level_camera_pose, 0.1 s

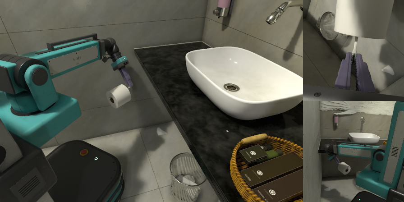R -136 588 980, 42 83 -37, -58 56 59, 9. Camera 1195, -1 59 81, 100 1 0
R466647495542583463442556559009

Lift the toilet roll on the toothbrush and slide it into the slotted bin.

R466650495542583462442556559000
